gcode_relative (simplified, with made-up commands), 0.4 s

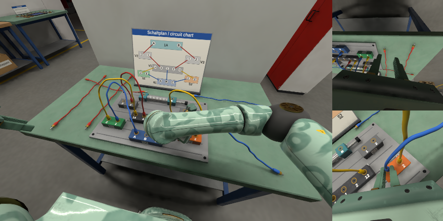R 428 -1 87, 55 -32 -77, -51 -86 0, 13. L 268 520 179, 42 -12 -90, 26 97 -1, 34. Base. Head 12 47. Camera 141 17 501, 66 14 -74, 21 -98 0

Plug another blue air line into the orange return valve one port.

T1 G91 G1 X-0.1 Y0.1 Z-9.0 A0.0 B0.5 C0.0 S0.0
